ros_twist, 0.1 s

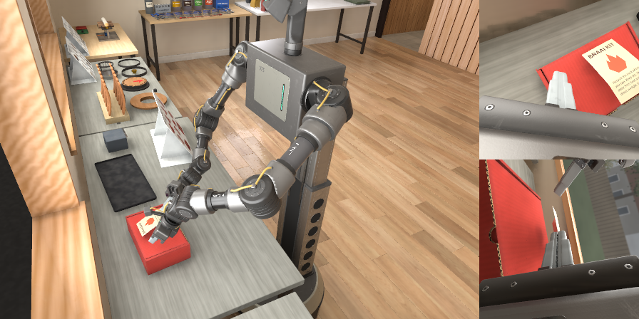R 566 -53 148, 81 57 -11, 14 0 99, 0. L 652 77 152, 44 -36 -82, -64 -77 -1, 0. Base. Camera 841 986 1125, -42 -71 -57, -87 50 3

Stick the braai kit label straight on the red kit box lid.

right_twist: {linear: {x: 0.005, y: -0.013, z: -0.003}, angular: {x: 0.00, y: 0.00, z: 0.00}}
right_gripper: {position: 0.000}
left_twist: {linear: {x: 0.000, y: 0.000, z: 0.000}, angular: {x: 0.00, y: 0.00, z: 0.00}}
left_gripper: {position: 0.001}
cmd_vel: {linear: {x: 0.000, y: 0.000}, angular: {z: 0.00}}
